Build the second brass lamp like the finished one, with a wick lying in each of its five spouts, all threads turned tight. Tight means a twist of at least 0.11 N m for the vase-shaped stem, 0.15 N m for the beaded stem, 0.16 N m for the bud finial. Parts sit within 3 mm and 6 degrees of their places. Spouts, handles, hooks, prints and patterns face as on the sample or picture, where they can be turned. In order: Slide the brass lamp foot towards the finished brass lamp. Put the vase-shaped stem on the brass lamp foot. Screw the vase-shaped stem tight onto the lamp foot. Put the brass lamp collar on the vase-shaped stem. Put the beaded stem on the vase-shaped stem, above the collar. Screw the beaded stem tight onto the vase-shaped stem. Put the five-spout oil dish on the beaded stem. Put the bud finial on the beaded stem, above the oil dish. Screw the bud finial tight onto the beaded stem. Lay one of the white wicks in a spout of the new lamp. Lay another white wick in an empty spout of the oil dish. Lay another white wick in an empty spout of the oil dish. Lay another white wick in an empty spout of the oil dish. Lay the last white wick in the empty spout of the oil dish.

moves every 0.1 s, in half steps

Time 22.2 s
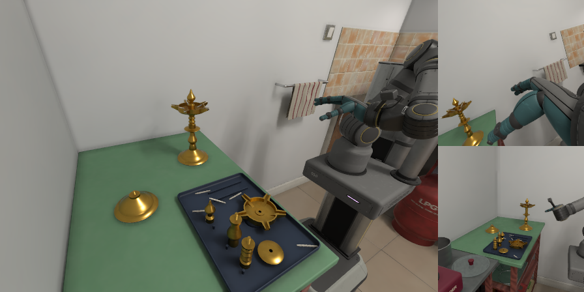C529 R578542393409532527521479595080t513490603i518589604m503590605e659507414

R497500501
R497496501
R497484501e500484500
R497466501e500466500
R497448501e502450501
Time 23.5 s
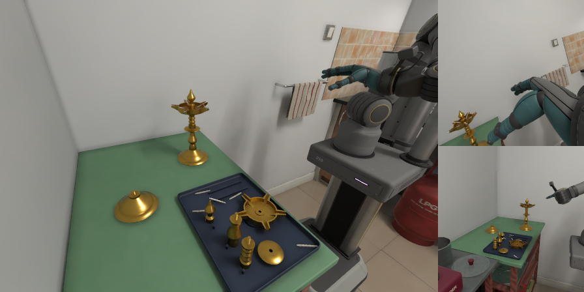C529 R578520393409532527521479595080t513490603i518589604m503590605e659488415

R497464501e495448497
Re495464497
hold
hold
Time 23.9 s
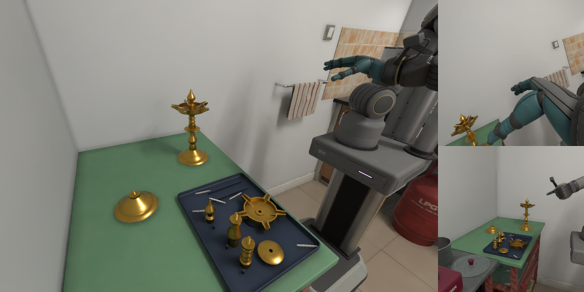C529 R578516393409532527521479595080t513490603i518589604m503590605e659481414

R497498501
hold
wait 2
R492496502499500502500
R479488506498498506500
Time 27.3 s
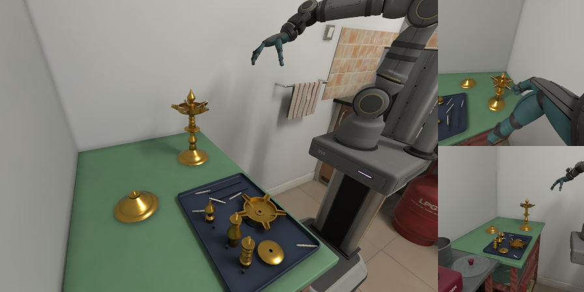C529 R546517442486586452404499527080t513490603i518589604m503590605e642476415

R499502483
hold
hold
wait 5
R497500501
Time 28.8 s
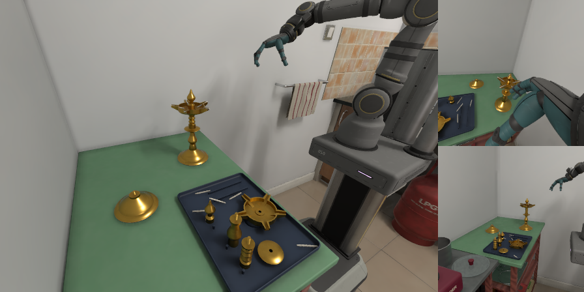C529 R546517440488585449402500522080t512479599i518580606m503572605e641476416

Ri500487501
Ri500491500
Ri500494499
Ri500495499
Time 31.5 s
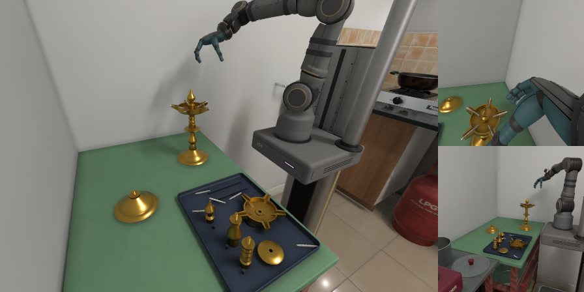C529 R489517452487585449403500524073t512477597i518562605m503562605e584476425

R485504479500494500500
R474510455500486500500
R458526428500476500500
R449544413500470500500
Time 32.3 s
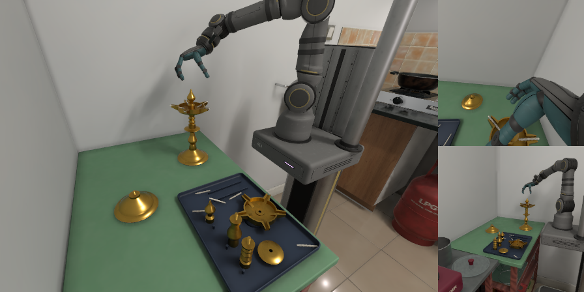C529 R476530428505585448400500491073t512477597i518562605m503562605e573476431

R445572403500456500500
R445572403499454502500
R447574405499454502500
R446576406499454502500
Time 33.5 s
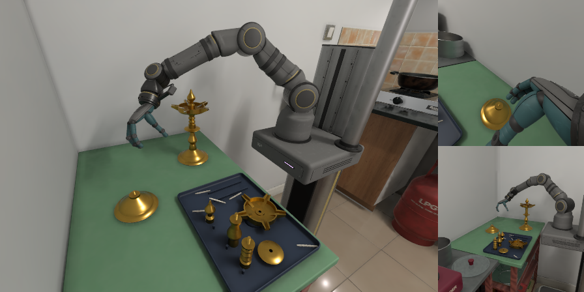C529 R451569382531590468428501430073t512477597i518562605m503562605e525500430

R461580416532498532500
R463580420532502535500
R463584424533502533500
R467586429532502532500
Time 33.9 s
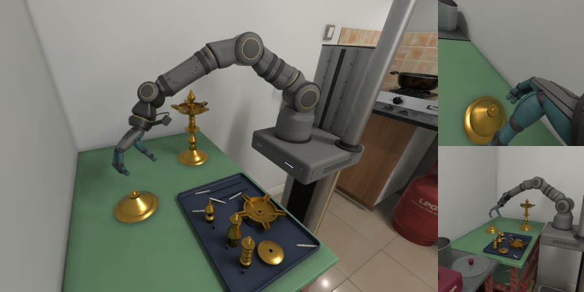C529 R444585367512599488429501430073t512477597i518562605m503562605e522506419

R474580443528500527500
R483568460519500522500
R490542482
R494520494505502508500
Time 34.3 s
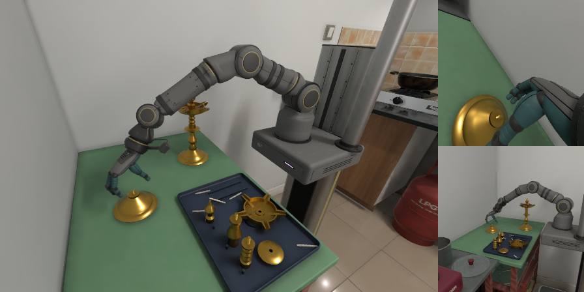C529 R440596361501600499429500429073t512477597i518562605m503562605e521514410

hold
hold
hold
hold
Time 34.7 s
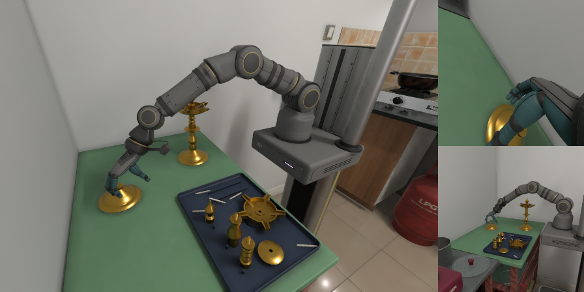C529 R440596361500600500429500430073t512477597i518562605m503562605e521514409

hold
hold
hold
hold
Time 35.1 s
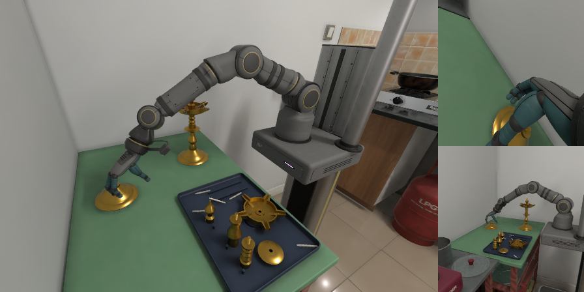C529 R440596361500600500429500430073t512477597i518562605m503562605e521514409

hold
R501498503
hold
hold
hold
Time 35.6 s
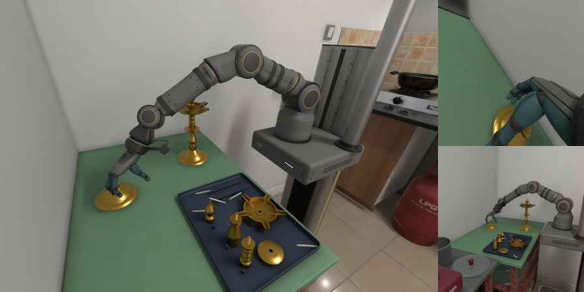C529 R440596361500600500429500430073t512477597i518562605m503562605e521513409

R499484502500508500500
R495468504500518500500
R486458510500530500500
R475460517500538500500
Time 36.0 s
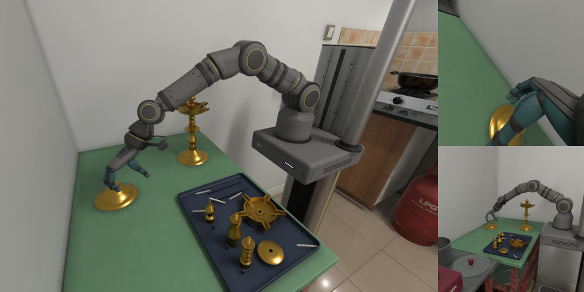C529 R440592361500600500423500436073t512477597i518562605m503562605e523511407

R461474525500542500500
R454490528500544500500
R450510530499544502500
R450520530498542506500
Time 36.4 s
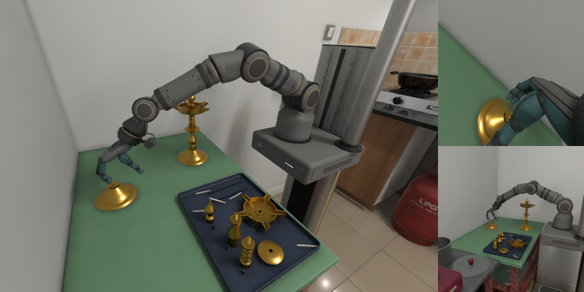C529 R432590366500600500410500457073t512477597i518562605m503562605e524513402

R456524529493530519500
R464524527490516531500
R472524525487506539500
R478524524489502540500
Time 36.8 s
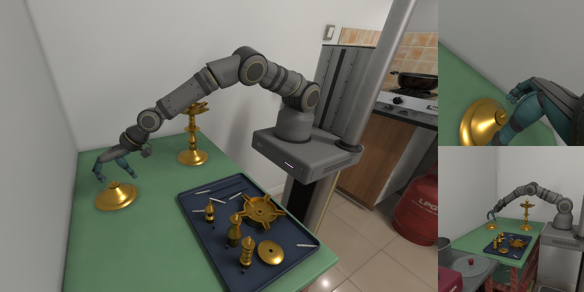C529 R425595371483598494406482471073t512477597i518562605m503562605e523516402

R481522519490500534500
R484516514492500528500
R489508510494500517500
hold
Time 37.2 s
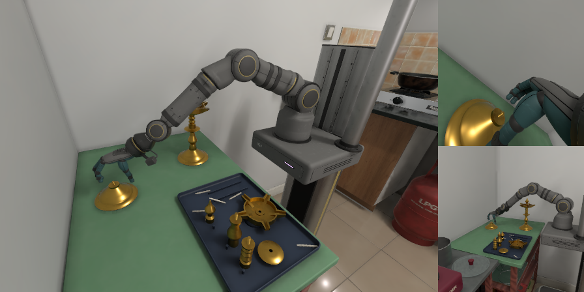C529 R422597373468594490410467472073t512477597i518562605m503562605e519516411

hold
hold
hold
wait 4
R500514500
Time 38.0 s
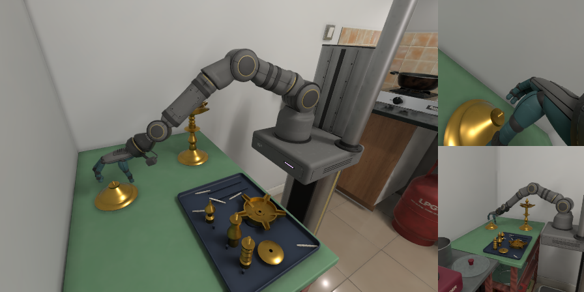C529 R422597373468594490410466472073t512477597i518562605m503562605e518516412

R498530499
R498540499
R500538500501500503500
R508526503
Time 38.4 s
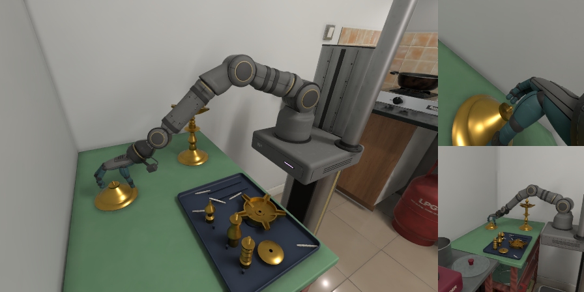C529 R421603373467594490410466472073t512477597i518562605m503562605e517520412

R516514505
R522504507500500500500
R525500509
R532500513
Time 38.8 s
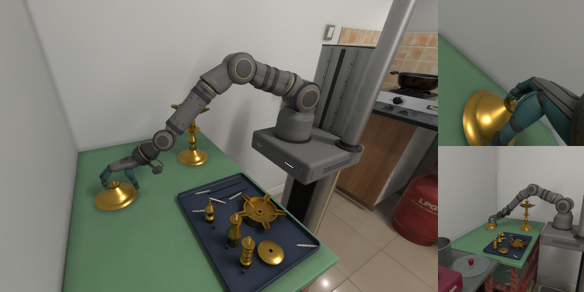C529 R425605374467594490410465472074t512477597i518564606m503564606e517519413

R537498516
R546498520i500495499m500495498
R553498522i499487498m500488496
R556498524i499487498
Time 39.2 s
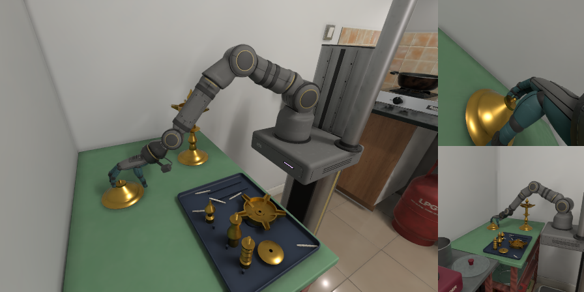C529 R431604376467594490410465472077t512477597i518567606m503567606e518514416

R554498523m501489497
R556498524
R559504526m501488497
R563508528e511474524
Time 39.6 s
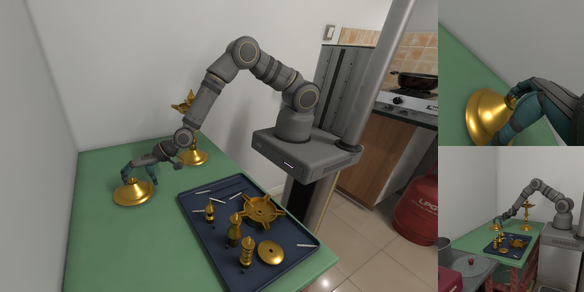C529 R439605380467594490410465472076t512477597i519566605m503565605e520509419

R555500526e511474524
R556502524i499491499m501492498
R560504524m501488497
R562506525i498485498
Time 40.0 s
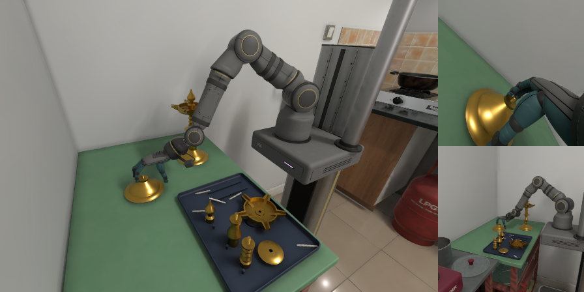C529 R447604383466594490411465472079t512477597i519569606m503568606e522505423

R557500522i498489498m500490497
R559506523m500487497
R548500521
R535500515m501492498
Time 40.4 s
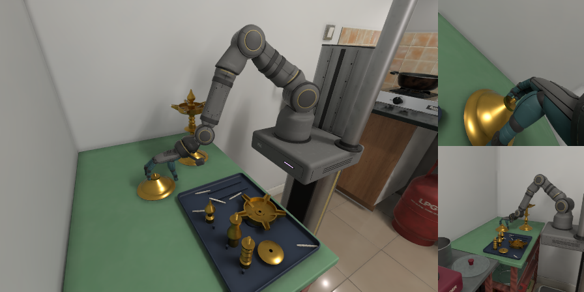C529 R455605386467594490410465472075t512477597i518565605m503564605e524502424

Rm501494498
hold
hold
hold
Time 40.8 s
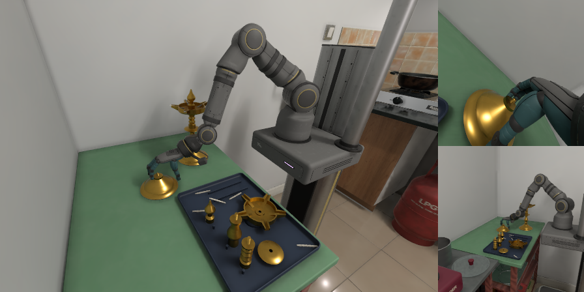C529 R456605387467594490410466472074t512477597i518564605m503563605e525501425

Ri499493499m501495499
hold
Rm501496499
Ri499493499m501497499
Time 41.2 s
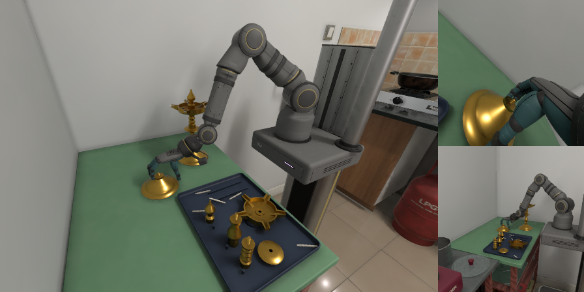C529 R456605387467594490410466472073t512477597i517563605m504562605e525501425

R502498501t501515507i500501501m500501501
R491490499t501521507i500501500
R482476495t501522506
R485454490500498500500
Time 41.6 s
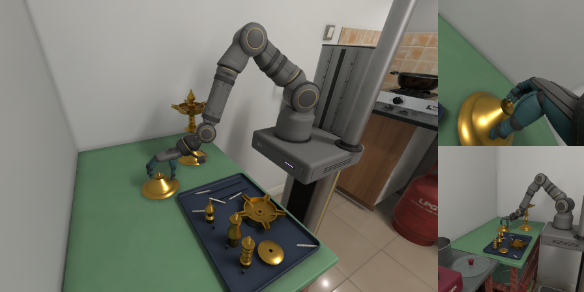C529 R455602387467594490410466472054t513497604i517564605m503563606e525501425

R502438482501496498500t500508500
R536440462502486494500t500507500i500509501m500510500
R566452440504476490500
R586464424505466489500i500507500
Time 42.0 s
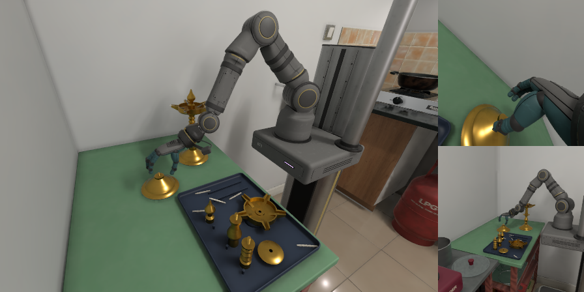C529 R459594381470595489411468466053t513504605i517570606m503570606e532493424

R592470419506462487500
R592470419507460485500
R589472419510460485500i500501500
R589474419510458485500
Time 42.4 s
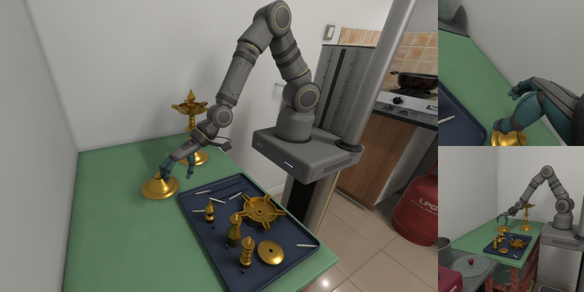C529 R477588366482598488421478443055t513505605i517573605m503573606e540487422

R589474419511458486500
R588476421511456486500
R589476419512456489500
R590478418512458489500
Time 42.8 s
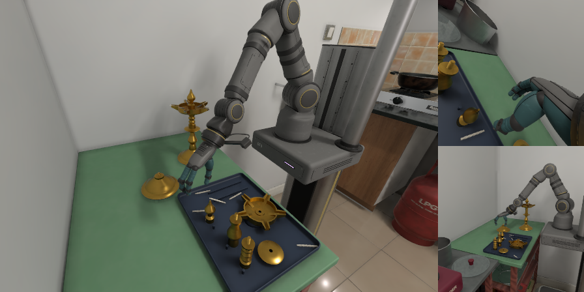C529 R493584352492599491437488423055t513505605i518573606m503573606e545484420

R592480416512460489500
R594484415514462490500
R589490419513464491500
R576502432510470495500
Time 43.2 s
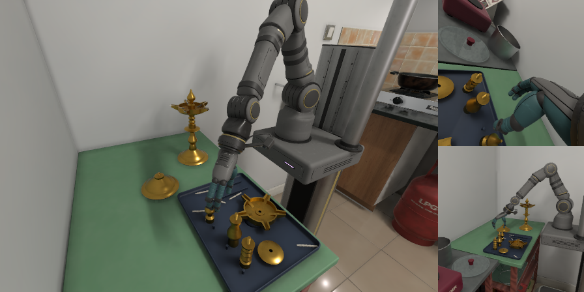C529 R509582338498600498455498411055t513505605i518573606m503573606e549484415

R557512448507478497500
R533514471504488498500
hold
hold
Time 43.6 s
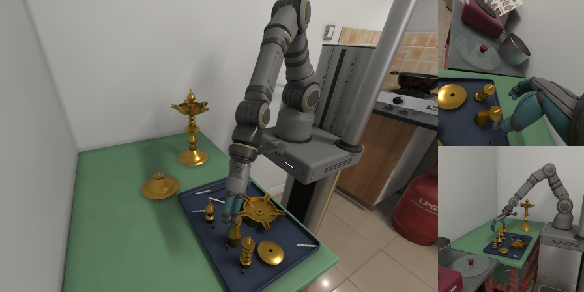C529 R515584333499600501462500408055t513505605i518573606m503573606e549485410

hold
hold
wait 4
R501514503498500499500t500505500i500496500m500495500
R504526505
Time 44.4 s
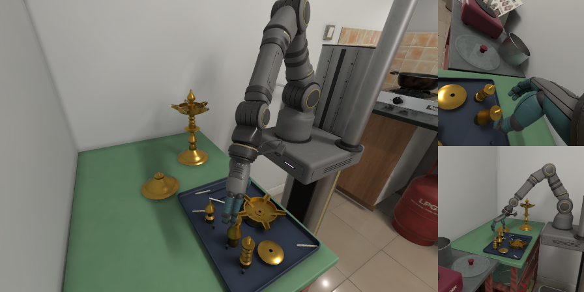C529 R515584333500600500462500408053t513506605i517573606m503572606e549485410

R503536507i500496500m500495500
R502534504t500504500i500495500m500495500
R501532503t500504500m500495500
R499528502t500504500i500495500m500494500
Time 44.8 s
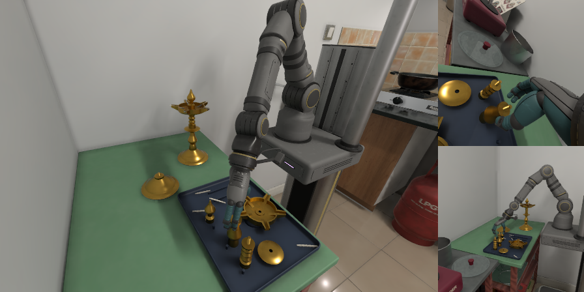C529 R516591334500600500462500408040t513512605i517566606m503565606e546487409

R499520502t500504500i500495500m500494500
Rt500504500i500494500m500494500
Rt500504500i500494500m500494500
Rt500504500i500494500m500494500
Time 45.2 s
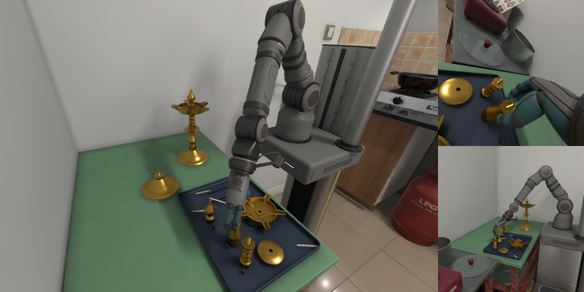C529 R516593334500600500462500408029t513517605i517559606m504557606e545488407

Rt500505500i500494500m500494500
Rt500505500i500494500m500494500
Rt499500500i500494500m500499500
R499498502t500505499i500497499m500497499
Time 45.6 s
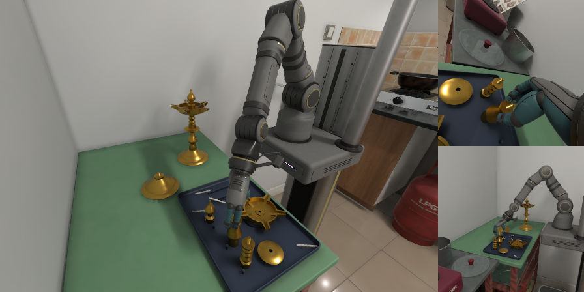C529 R516593334500600500462500408024t513517605i518554606m503554606e545488407

R499494502t501513497i500494498m500496498
R499488502t502519495i500491496m500494497
R499480502t501514497i500493498m500495498
R499474502t501514497i499491498m500494498
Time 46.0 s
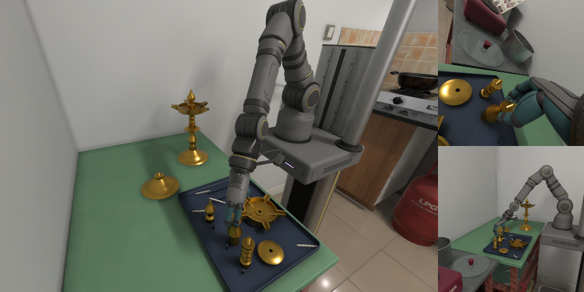C529 R516591334500600500462500408022t513520604i518554605m503554606e546488408

R499466502
R497460501t501515496i499490497
R497468501t501517495i500489496m501493497
Rt501519495i500488496m501492497
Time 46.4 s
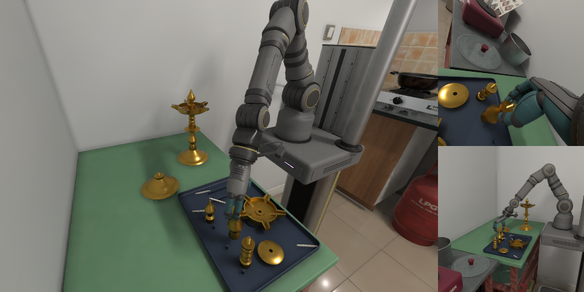C529 R516586334500600500462500408021t513520605i518554606m503553606e548485411

R500494500
hold
Rt501520495
R496494502
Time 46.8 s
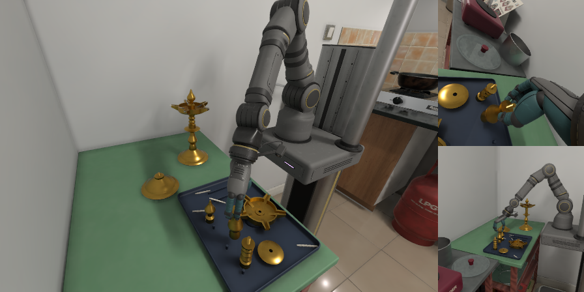C529 R516585334500600500462500408021t513520605i518554606m503553606e548485411

R485478505500498500500
R467460510500496500500
R439450521500494500500
R413452532500494500500
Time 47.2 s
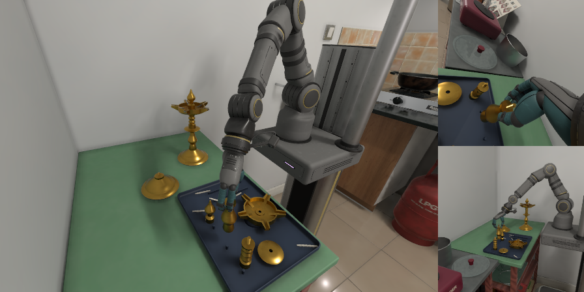C529 R510579335500600500464500407021t513520605i518554606m503553606e547485415

R394462544498492499500
R386472553498492499500
R386480560500490500500
R389486567500490500500
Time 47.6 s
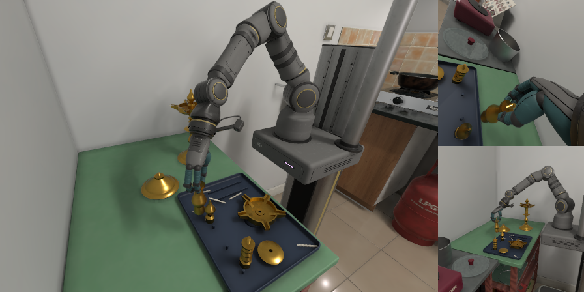C529 R491575344500600500469500405021t513520605i518554606m503553606e538488424

R393490572500490500500
R398494577500490500500
R402498582499490502500e464536541
R408500588499492502500e467536541
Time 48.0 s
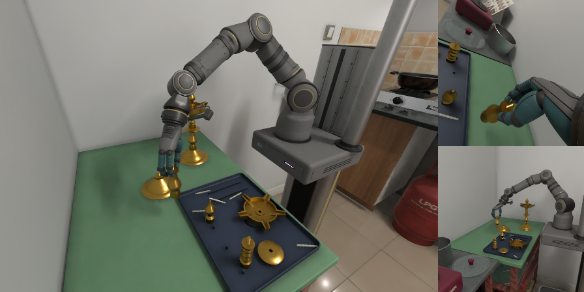C529 R473574357500600499475499403021t513520605i518554606m503553606e530495432

R414502594500492500500
R420502599500492500500
R429504604500492500500
R437506602500492500500
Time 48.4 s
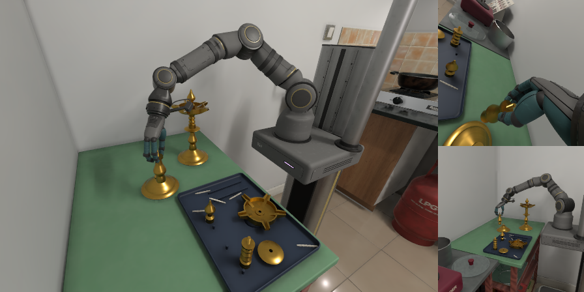C529 R460575374500600499479499402021t513520605i518554606m503553606e525501440

R453506593500494500500
R467506574
R483502546
R492500521502498501500
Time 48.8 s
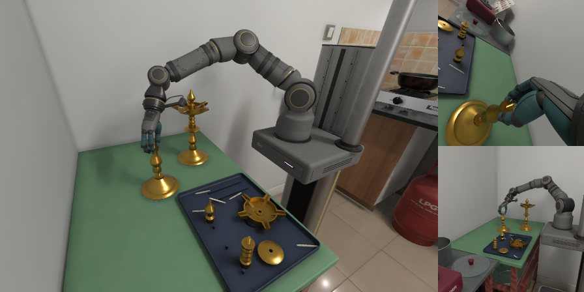C529 R454576386500600499481499402021t513520605i518554606m503553606e523505445

hold
hold
hold
hold
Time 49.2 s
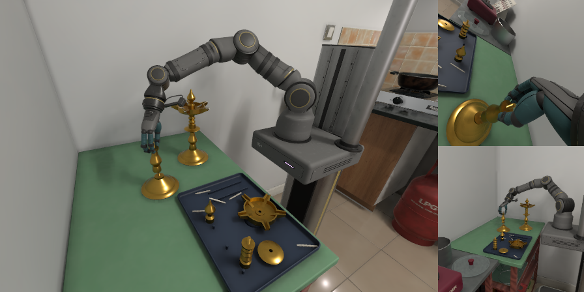C529 R454576386500600499482499402021t513520605i518554606m503553606e523506445

hold
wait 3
R506504502t502519494
R509508501499502502500
R509508501
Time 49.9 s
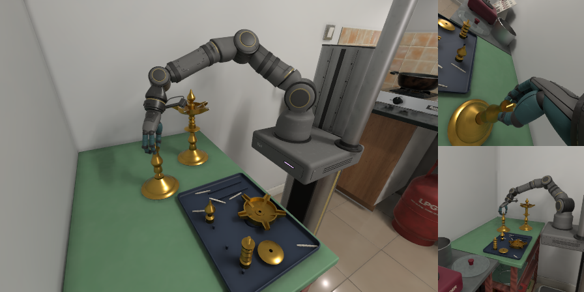C529 R455577386499600499482499402021t513520605i518554606m503553606e523505445

R504502500
hold
hold
R501504498502500501500
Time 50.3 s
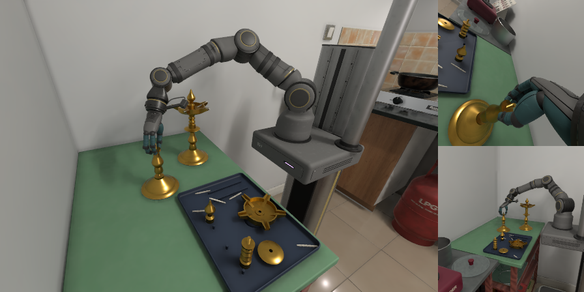C529 R455577386499600499481499402021t513520604i518554606m503553606e524505446

R503510499502498501500
R503516499
R502518501
R500514500502500501500
